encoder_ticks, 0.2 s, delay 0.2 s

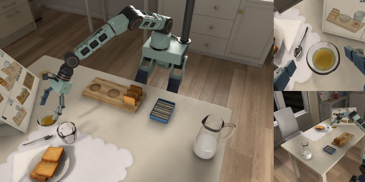R joints 8 58 -28 62 44 27 153, 795 -305 846, 60 -24 -76, -37 -93 0, 122. Torso joints 238. Base. Camera 1265 389 1646, -66 -30 -68, -41 91 -1
2137,2710,1729,2751,2554,2359,3794,122,238,0,0,2048

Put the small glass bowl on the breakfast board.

2161,2780,1741,2688,2565,2348,3793,121,238,0,0,2048
